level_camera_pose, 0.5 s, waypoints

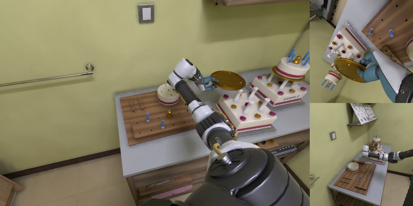R 320 468 643, 94 2 34, 1 100 -7, 1, tips 17 43 121, 23 59 125, 6 59 124, -10 43 56, -22 42 51. Base. Head -41 44. Camera 717, 0 70 72, 100 0 0
R580617411594502534501600493001t500500500i500500500m500500500r500500500l500500500 B500500500 E500500

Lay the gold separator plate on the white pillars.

R580617410594502534501600493000t501520489i498489496m499492497l501499501 B431457490
